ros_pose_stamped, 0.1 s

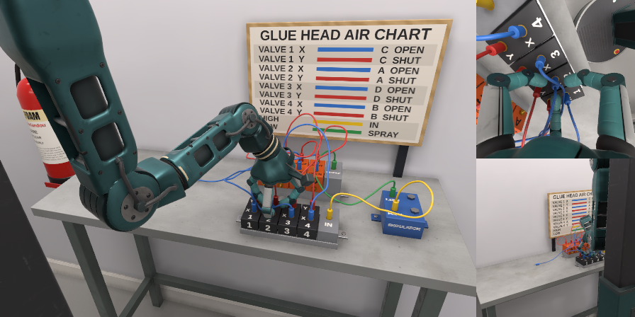R 394 -155 60, 0 0 -100, -57 82 0, 33, tips 0 -24 136, 21 12 136, -23 13 137. Base. Camera -189 -326 534, 80 35 -48, 37 -93 -5
pose: {position: {x: 0.3936, y: -0.1546, z: 0.0603}, orientation: {x: -0.300, y: 0.954, z: 0.002, w: 0.001}}
gripper: {position: 0.0329}
thumb: {thumb_x: 0.0000, thumb_y: -0.0236, thumb_z: 0.1364}
index: {index_x: 0.0205, index_y: 0.0118, index_z: 0.1364}
middle: {middle_x: -0.0232, middle_y: 0.0134, middle_z: 0.1368}
base: {forward: 0.0000, left: 0.0000, turn_left: 0.000}

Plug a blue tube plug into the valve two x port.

pose: {position: {x: 0.3914, y: -0.1545, z: 0.0745}, orientation: {x: -0.300, y: 0.954, z: -0.003, w: 0.013}}
gripper: {position: 0.0351}
thumb: {thumb_x: 0.0000, thumb_y: -0.0240, thumb_z: 0.1364}
index: {index_x: 0.0209, index_y: 0.0120, index_z: 0.1363}
middle: {middle_x: -0.0245, middle_y: 0.0143, middle_z: 0.1370}
